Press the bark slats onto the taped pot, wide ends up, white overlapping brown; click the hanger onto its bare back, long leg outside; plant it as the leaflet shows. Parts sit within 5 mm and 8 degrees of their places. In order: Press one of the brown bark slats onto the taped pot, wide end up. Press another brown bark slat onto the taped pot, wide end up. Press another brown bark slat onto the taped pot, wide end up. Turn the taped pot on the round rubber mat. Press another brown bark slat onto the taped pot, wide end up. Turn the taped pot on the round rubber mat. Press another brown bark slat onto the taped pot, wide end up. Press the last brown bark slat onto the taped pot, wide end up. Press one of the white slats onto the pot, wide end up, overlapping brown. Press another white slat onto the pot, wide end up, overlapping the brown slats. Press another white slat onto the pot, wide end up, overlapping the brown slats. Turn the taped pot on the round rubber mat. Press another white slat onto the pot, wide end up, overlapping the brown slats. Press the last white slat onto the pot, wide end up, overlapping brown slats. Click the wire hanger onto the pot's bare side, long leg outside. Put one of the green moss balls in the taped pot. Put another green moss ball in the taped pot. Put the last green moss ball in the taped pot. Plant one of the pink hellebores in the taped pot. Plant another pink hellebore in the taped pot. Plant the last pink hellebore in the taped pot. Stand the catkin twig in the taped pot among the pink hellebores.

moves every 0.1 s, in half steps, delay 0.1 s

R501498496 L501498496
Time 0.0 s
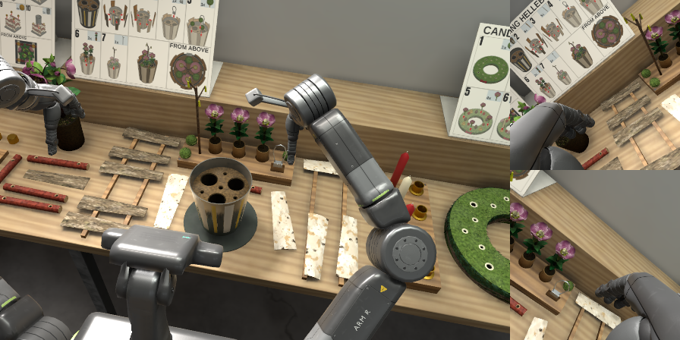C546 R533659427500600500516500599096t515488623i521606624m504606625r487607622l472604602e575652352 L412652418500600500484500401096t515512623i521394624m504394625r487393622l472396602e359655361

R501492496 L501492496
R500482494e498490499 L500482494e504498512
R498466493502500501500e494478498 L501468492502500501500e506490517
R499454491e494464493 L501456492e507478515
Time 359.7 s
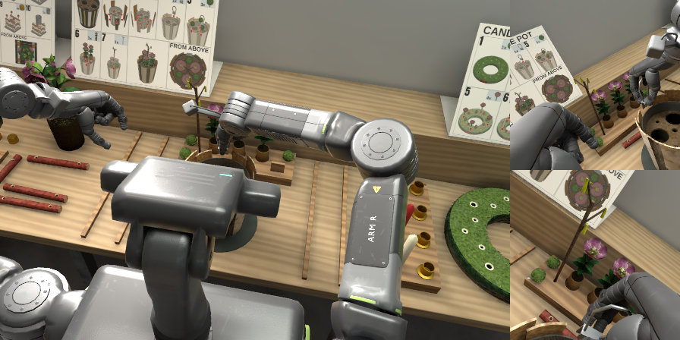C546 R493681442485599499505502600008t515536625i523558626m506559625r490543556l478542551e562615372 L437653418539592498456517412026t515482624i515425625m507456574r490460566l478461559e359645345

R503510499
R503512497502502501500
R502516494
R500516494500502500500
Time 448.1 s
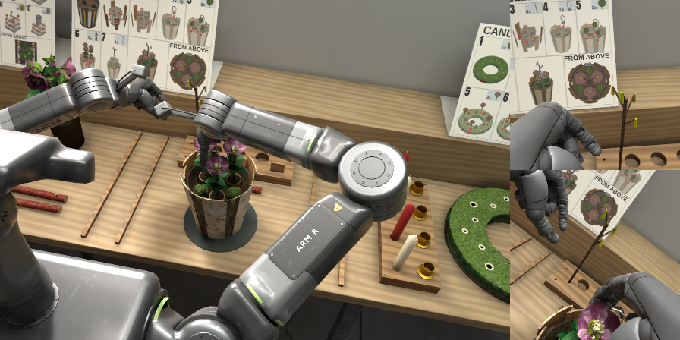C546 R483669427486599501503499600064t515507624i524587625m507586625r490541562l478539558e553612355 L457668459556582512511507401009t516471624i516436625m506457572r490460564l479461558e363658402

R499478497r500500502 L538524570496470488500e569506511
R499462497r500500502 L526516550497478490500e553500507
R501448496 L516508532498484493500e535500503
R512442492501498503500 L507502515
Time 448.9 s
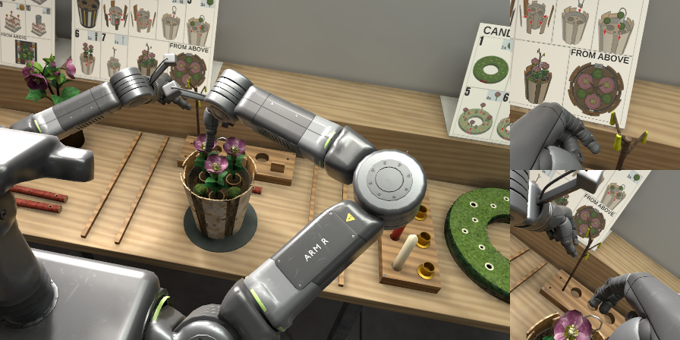C546 R489655425482598504500496600066t515506624i524587625m507587625r490540566l479539560e558611347 L466674476560577522535500406016t515475625i515432626m506457574r490460566l478461559e379660405

R611494450517488522500e578582380
R612498447522488521500e564590370
R613500445524488522500e546590368
R609500443524490520500
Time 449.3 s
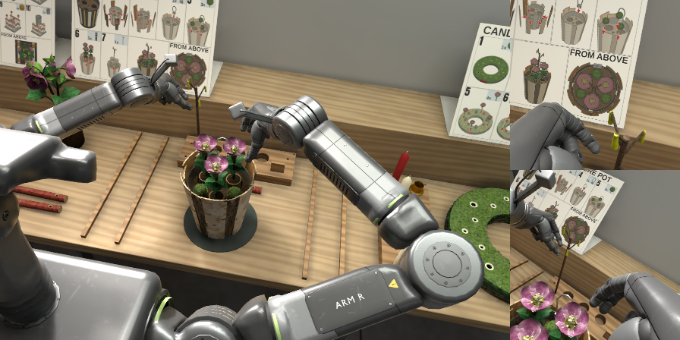C546 R511653416467594513493484598066t515506624i524587625m507587625r490540566l479539560e574627323 L466674476560577523535501406016t515475625i515432626m506457574r490460566l478461559e379660405

R609500443523492519500
R602502445521494519500
R589502451519494518500
R566502463515494512500
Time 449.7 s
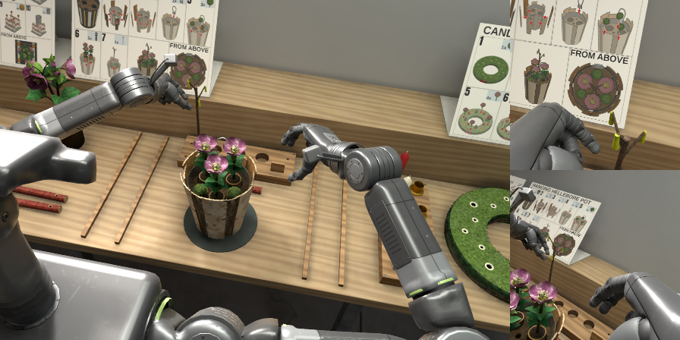C546 R533653405453585526491467594066t515506624i524587625m507587625r490540566l479539560e578643299 L466674476560577523535501406016t515475625i515432626m506457574r490460566l478461559e379660405

R542500475510496508500
R519500488 L496498499
R504498495
R498498499500500500500
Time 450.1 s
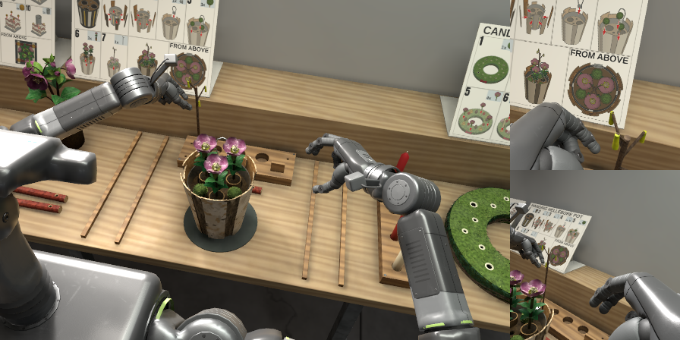C546 R543653400447579531492459591066t515506624i524587625m507587625r490540566l479539560e576649290 L466674476560577523535501406016t515475625i515432626m506457574r490460566l478461559e379660405

hold
hold
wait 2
R494498498 L496496499
hold
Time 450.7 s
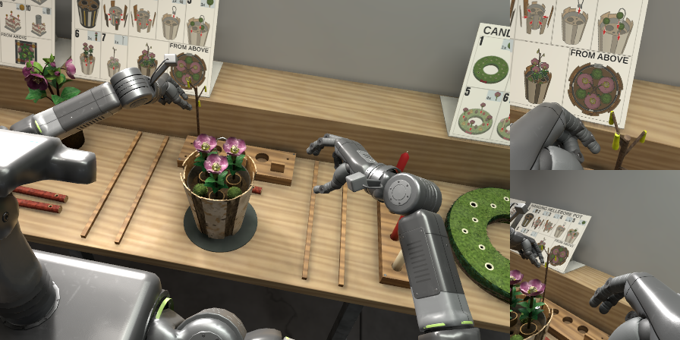C546 R543654400447579531492459591066t515506624i524587625m507587625r490540566l479539560e576649290 L466674476560577523535501406016t515475625i515432626m506457574r490460566l478461559e379660405

hold
hold
L500502500t500496500i500504500
L504506501t500495499i500505499m500500499
L510514502t500497500i500503500m500499500
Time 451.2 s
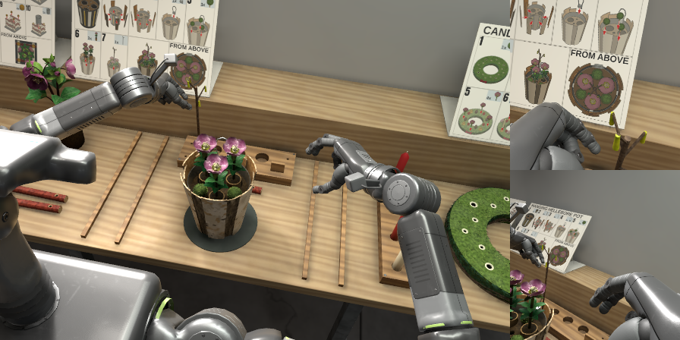C546 R543654400447579531492459591066t515506624i524587625m507587625r490540566l479539560e576649290 L466674476560577523535500406013t515473625i515433626m506457574r490460566l478461559e379660405

L514520503t500496499i500504499
L516524504t501493498i501507498m500500498r500499498l501500498
L516522504501500498500t500497500i500502500m499500500r500499500l501500500
L514518503t500499500i500502500r500500499
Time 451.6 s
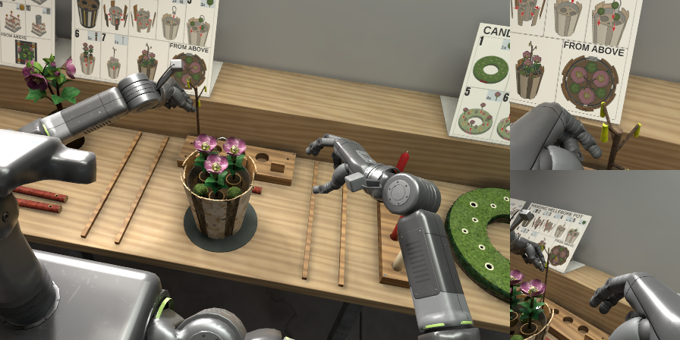C546 R543654400447579531492459591066t515506624i524587625m507587625r490540566l479539560e576649290 L470678477560577522535500406004t515467623i516440624m506456573r490459565l479461559e382662405

R496496499 L509516504t499503501i499498501m500500501r500500501l500500501
L506510500t500501500i500501500
L502506501t500495499i501505499m500500499r500500499l500500499
L500500500t500499500i500501500m500500501r500500501l500501500
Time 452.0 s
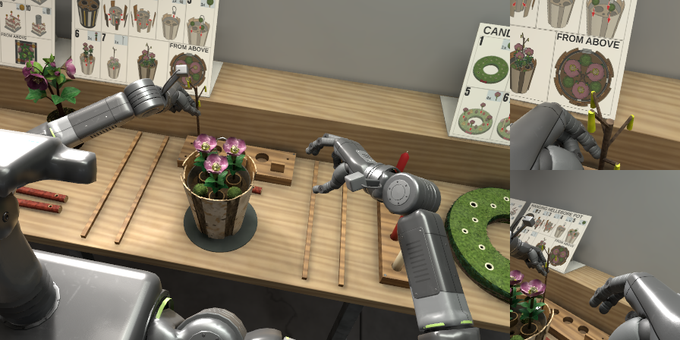C546 R543654400447579531492459591066t515506624i524587625m507587625r490540566l479539560e576649290 L472682478560576523535500406006t515468624i515439625m506456574r490459566l479461559e384663405

Lt500496499i500504499m500500499r500500499l500500499
Lt500503501i499496501m500500501r500500501l500500501
Lt500501501i500500501
Lt500499501i500502501
Lt500496500
Lt500495500i501506500
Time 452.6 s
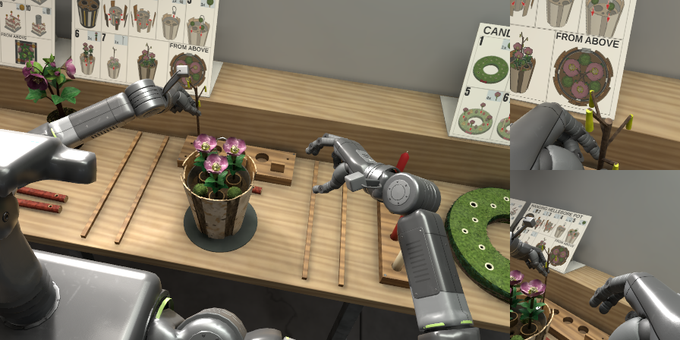C546 R543654400447579531492459591066t515506624i524587625m507587625r490540566l479539560e576649290 L472682478560576523535500406003t515467624i516441626m506457574r490460566l479461560e385664405

Lt500496500i501506500
Lt500499500i501504500
Lt500496499i500505498m500500499r500500499l500500499
Lt501491497i501509496m500500497r500500497l500500497
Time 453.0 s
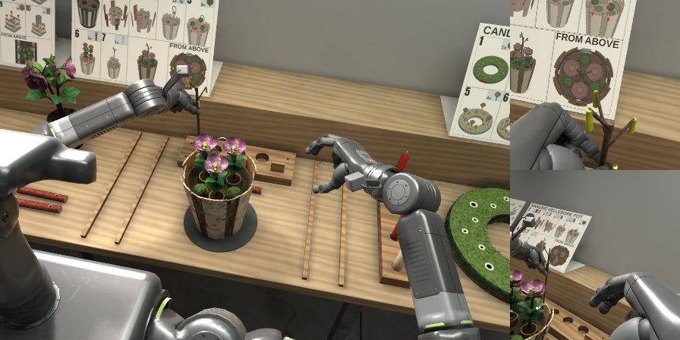C546 R543654400447579531492459591066t515506624i524587625m507587625r490540566l479539560e576649290 L472682478560576523535500406000t515464625i516445627m506457574r490460566l479461560e385663405

Lt501487495i501509495l501500497
Li501507496m500500497r500500497
Lm500500497r500500497l501499498
Lt502490497i502510496m500500497l501499498
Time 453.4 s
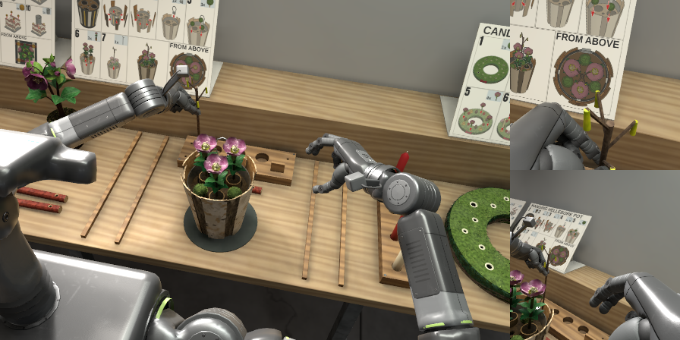C546 R543654400447579531492459591066t515506624i524587625m507587625r490540566l479539560e576649290 L472682478560576523535500406000t515463624i516446626m506456571r490460563l479461557e385663405

L497494497m500500497r500500497l500500498
L496492499m500500497r500500497l500500498
L498490499
L498486499m500500497r500499497l500499498
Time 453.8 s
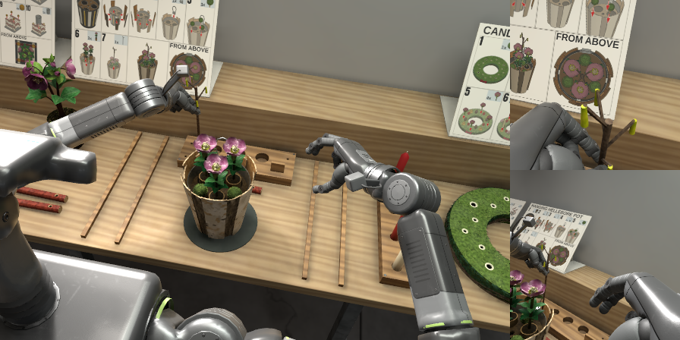C546 R543654400447579531492459591066t515506624i524587625m507587625r490540566l479539560e576649290 L472681478560576523535500406000t515462624i517445625m506456568r490460560l479460554e384663405

L499482497
L497478497m500500497l500499498
L497474497
L498470499m500499498r499499499l500499499
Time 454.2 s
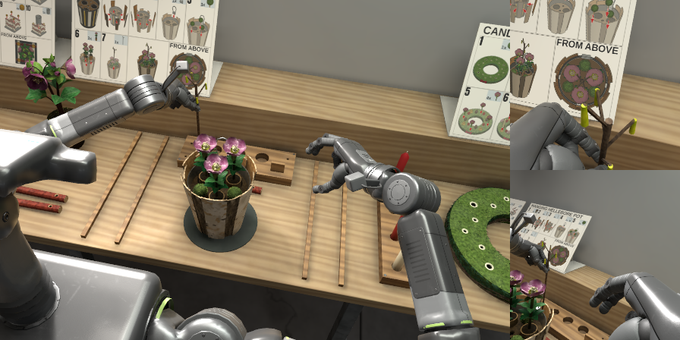C546 R543654400447579531492459591066t515506624i524587625m507587625r490540566l479539560e576649290 L472679478560577523535500406000t515462624i517445625m506456565r490459557l479459552e385662405

L498468499e502474505
L498468499e502474505
L497468497e503482503
L497476497
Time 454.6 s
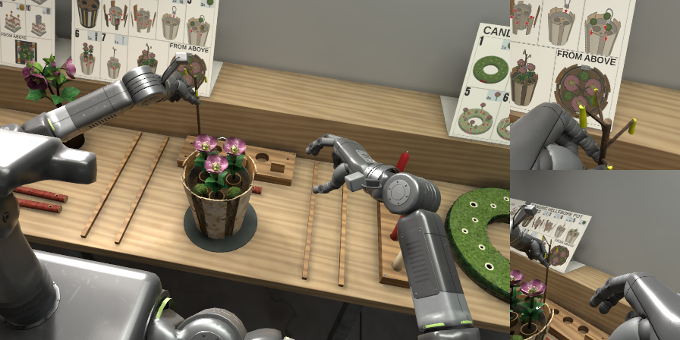C546 R543654400447579531492459591066t515506624i524587625m507587625r490540566l479539560e576649290 L472673478560576523535501406000t515462624i517445625m506455563r490458556l478458551e385658406

L497482497
hold
L498494499
hold
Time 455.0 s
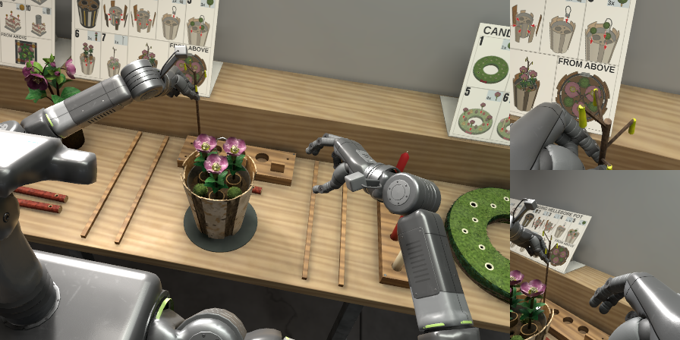C546 R543654400447579531492459591066t515506624i524587625m507587625r490540566l479539560e576649290 L472669478560576523535500406000t515462624i517445625m506455563r490458556l478458551e385656406

hold
hold
L501488487499500502500
L506476474498500506500
L513454456498500510500
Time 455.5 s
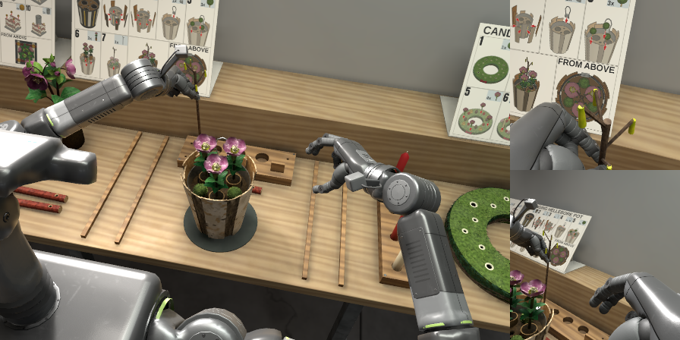C546 R543654400447579531492459591066t515506624i524587625m507587625r490540566l479539560e576649290 L472669478560577523535500406000t515462624i517445625m506455563r490458556l478458551e386656406

L518438441499500513500
L523422428500500517500
L525414424501500520500t503491497r500499499e535434498
L525408424502500518500e538424495
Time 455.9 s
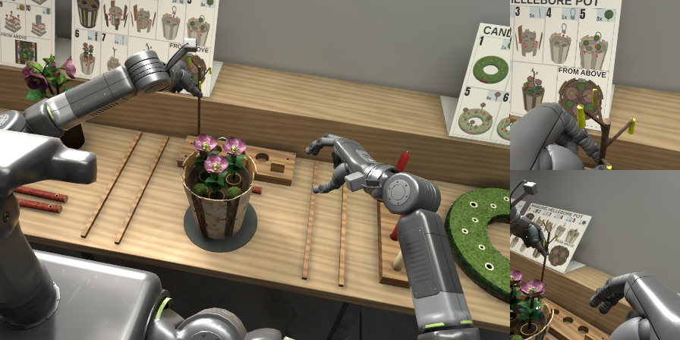C546 R543654400447579531492459591066t515506624i524587625m507587625r490540566l479539560e576649290 L476658467553582522535503406000t515462624i517445625m506455563r490458556l478458551e389649406

L523402428502500516500
L521400433502500516500
L520396435503500514500
L520398437505498510500e537404471
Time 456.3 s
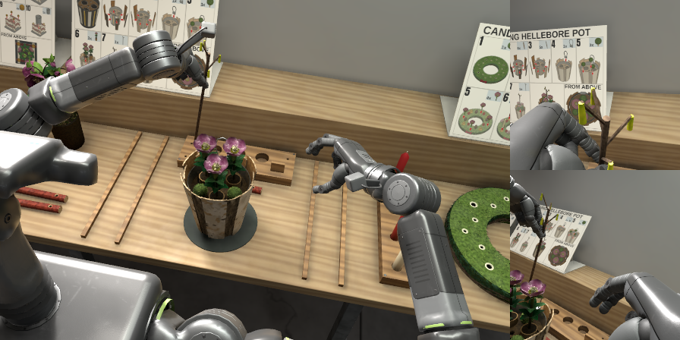C546 R543654400447579531492459591066t515506624i524587625m507587625r490540566l479539560e576649290 L481639453543587524534509406000t516462624i517446625m506455563r490457556l478458551e398634405

L520396437506496507500e524386460
L516398435506494500500e518384453
L514408435504494495500e517404451
L516426429500494483500e508422456
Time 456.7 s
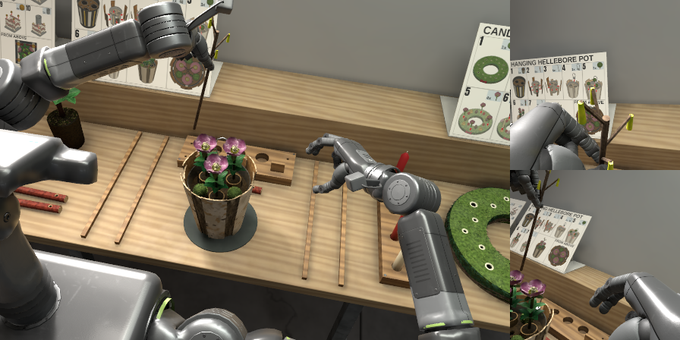C546 R543654400447579531492459591066t515506624i524587625m507587625r490540566l479539560e576649290 L485619440538588528536514408000t516462624i517446625m506455563r490457556l478458551e403613398

L516452429495492474500e498442465
L513482437490492470500e488464481
L510502450489494472500e484482492
L504516472493496480500e489496500
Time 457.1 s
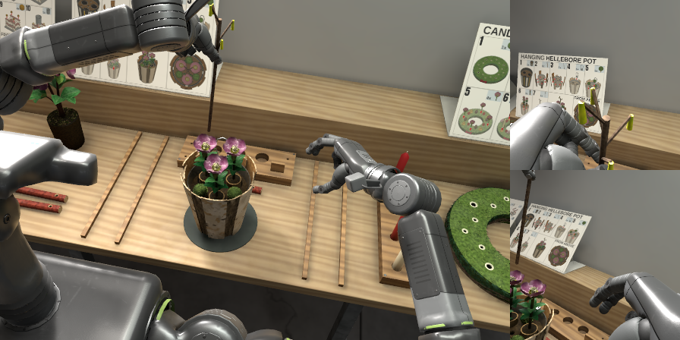C546 R543653400447579531492459591066t515506624i524587625m507587625r490540566l479539560e576649290 L489608426549582529543506410000t516462624i517446625m506455563r490457556l478458551e403600391

L501514485495498490500
L500508496
hold
hold
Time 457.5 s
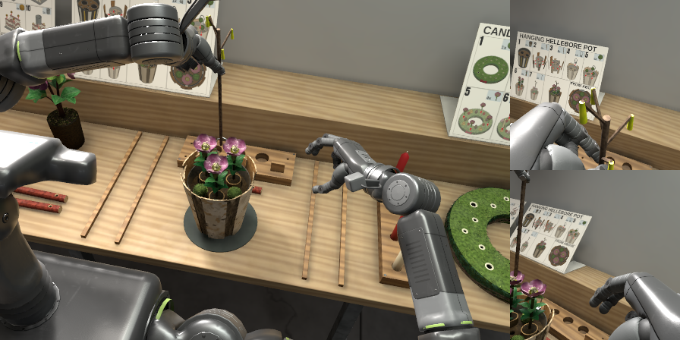C546 R542653400447579531492459591066t515506624i524587625m507587625r490540566l479539560e576649290 L491611422556578527545499411000t516462624i517446625m506455563r490457556l478458551e401600391

hold
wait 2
L496500500
L495500502
hold
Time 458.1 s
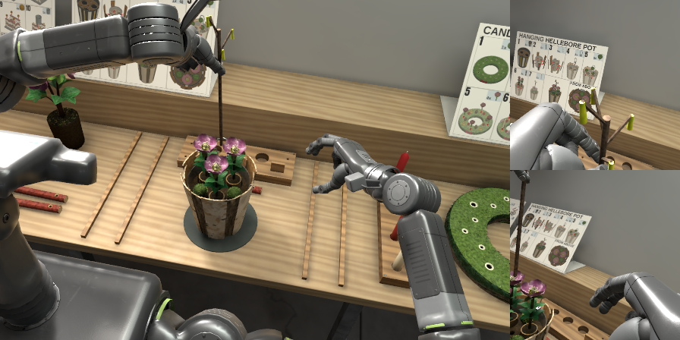C546 R543653400447579531492459591066t515506624i524587625m507587625r490540566l479539560e576649290 L491611422556578527545499410000t516462624i517446625m506455563r490457556l478458551e401600391

hold
hold
L498500499
L499500497502496501500
L499502497504490501500
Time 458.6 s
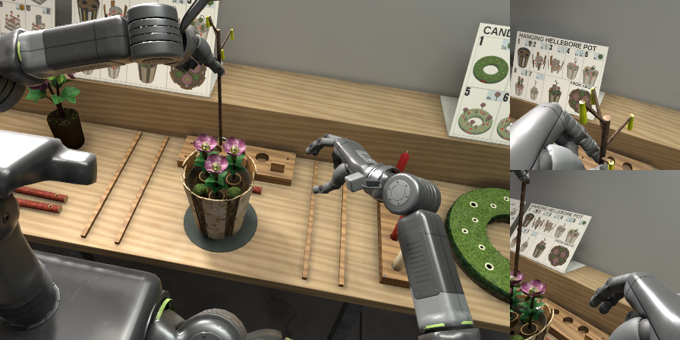C546 R543653400447579531492459591066t515506624i524587625m507587625r490540566l479539560e576649290 L491611423556578527545499411000t516462624i517446625m506455563r490457556l478458551e400601391

L499504497504486501500
L499510497504486501500e517490489
L499516497504488501500e514486486
L497524497504490501500e507488488
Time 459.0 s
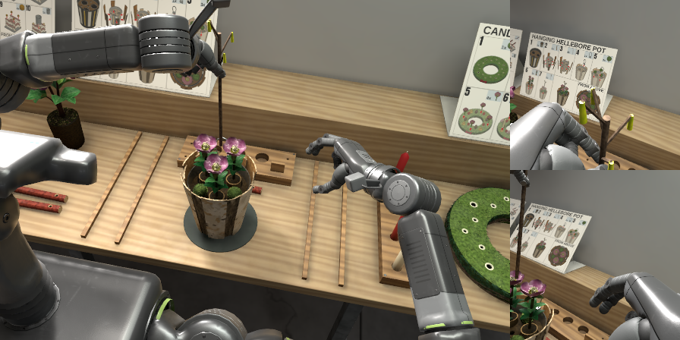C546 R543653400447579531492459591066t515506624i524587625m507587625r490540566l479539560e576649290 L491613422553578534552501415000t516462624i517446625m506455563r490457556l478458551e403599390

L497534497e506498496
L496542499502496501500
L497550501500498500500
L497556501
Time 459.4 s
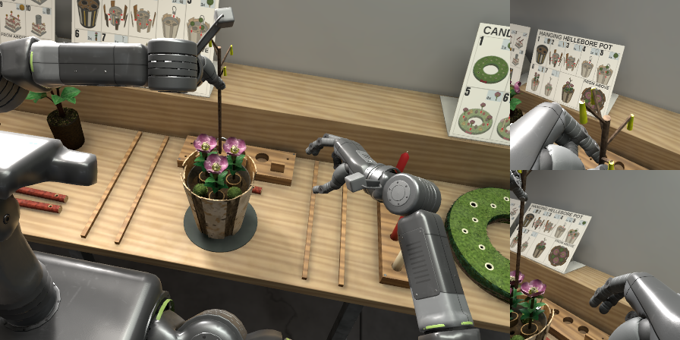C546 R543653400447579531492459591066t515506624i524587625m507587625r490540566l479539560e576649290 L491620422550578537556503417000t516462624i517446625m506455563r490457556l478458551e403599389

L497558501
L497560501
L498562499e503522514
L498558499e502520511
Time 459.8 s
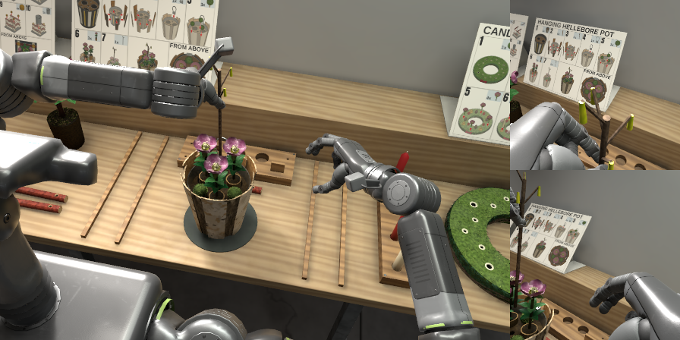C546 R543653400447579531492459591066t515506624i524587625m507587625r490540566l479539560e576649290 L491633422551578537556503417000t516462624i517446625m506455563r490457556l478458551e403604393

L496552499e505520510
L496542499e505518508
L498532499
L498520499
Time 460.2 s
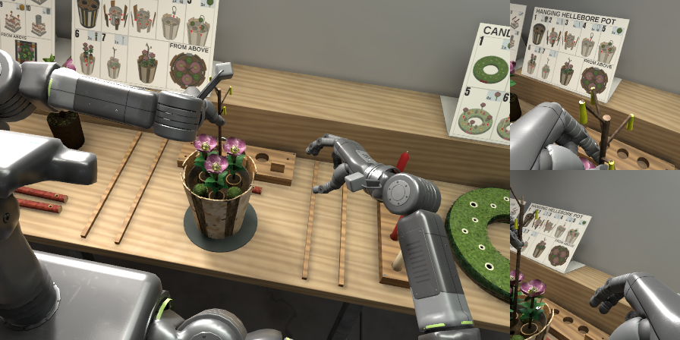C546 R543653400447579531492459591066t515506624i524587625m507587625r490540566l479539560e576649290 L491643422551578537556503417000t516462624i517446625m506455563r490457556l478458551e403608395

L498512499
Lt500491497
hold
hold
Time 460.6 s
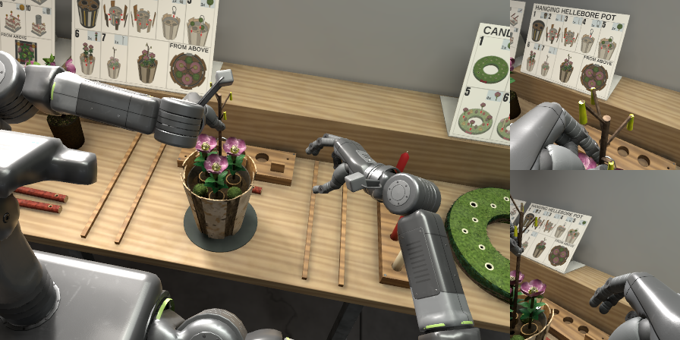C546 R543654400447579531492459591066t515506624i524587625m507587625r490540566l479539560e576649290 L491645422551578537556503417000t516462624i517446625m506455563r490457556l478458551e403610396

L496500500
L496502500
L496504500
L496506500
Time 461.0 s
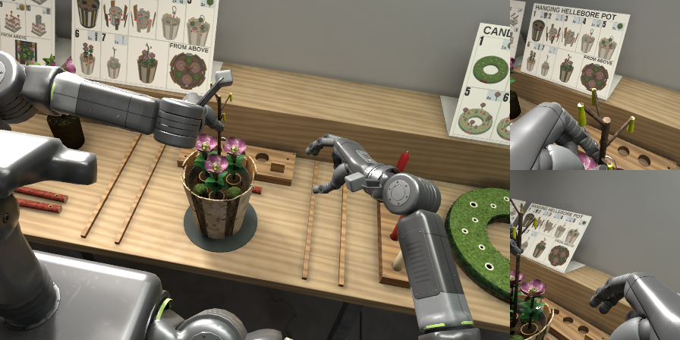C546 R543653400447579531492459591066t515506624i524587625m507587625r490540566l479539560e576649290 L491646422551578537556503417000t515462624i517446625m506455563r490457556l478458551e403610396

L494508500
L494510498
L496510499
L498510499
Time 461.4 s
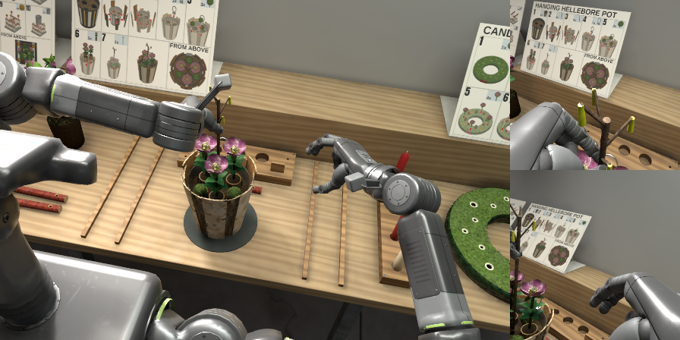C546 R543653400447579531492459591066t515506624i524587625m507587625r490540566l479539560e576649290 L490648422551578537556503417000t515462624i517446625m506455563r490457556l478458551e403611397

L498508499
L498508499t502491497
L496506500
L496506500
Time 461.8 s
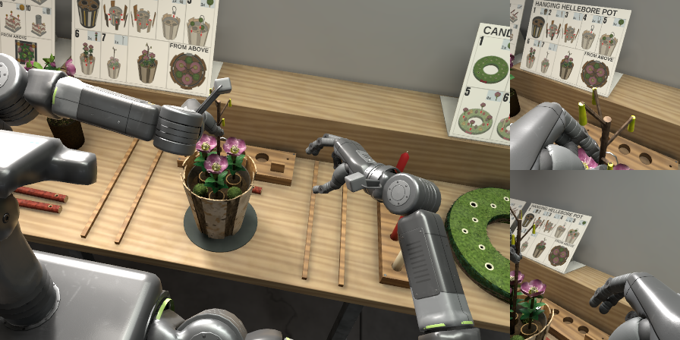C546 R543653400447579531492459591066t515506624i524587625m507587625r490540566l479539560e576649290 L490649422551578537556503417000t516462624i517446625m506455563r490457556l478458551e403612397

L497506501
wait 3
L498502499
L498498499
L498492499
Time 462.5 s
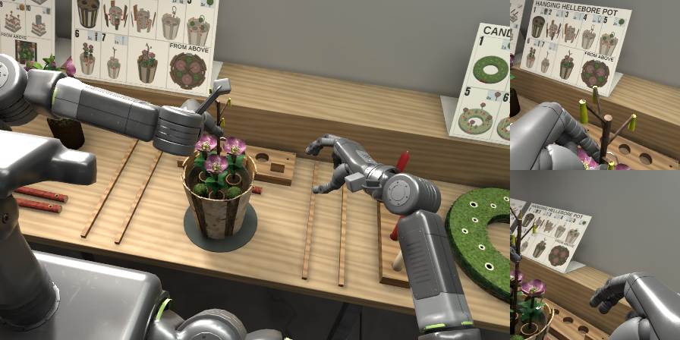C546 R543653400447579531492459591066t515506624i524587625m507587625r490540566l479539560e576649290 L490650422551578537556503417000t517462624i517446625m506455563r490457556l478458551e403612397

L497488501
L497484501
L497482501
L496484499
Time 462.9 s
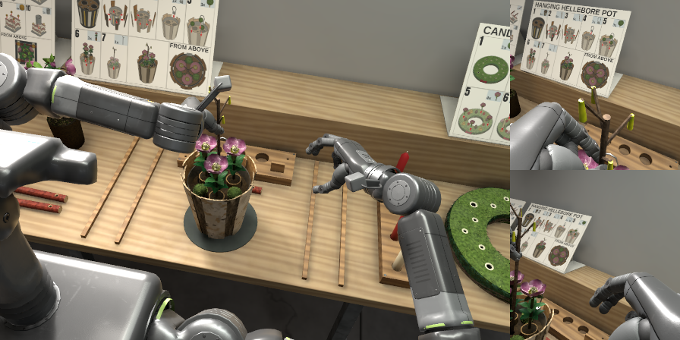C546 R543654400447579531492459591066t515506624i524587625m507587625r490540566l479539560e576649290 L490648422551578537556503417000t516462624i517446625m506455563r490457556l478458551e403611397

L496490499
L498494499
hold
hold
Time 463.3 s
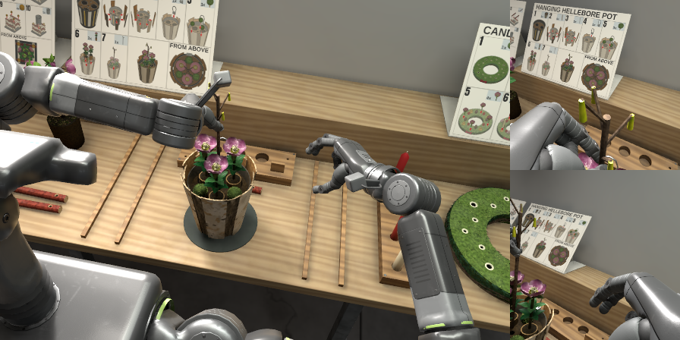C546 R543653400447579531492459591066t515506624i524587625m507587625r490540566l479539560e576649290 L490646422550578537556503417000t516462624i517446625m506455563r490457556l478458551e403610397

hold
L496500499
L496502499
L498504499
L498506499
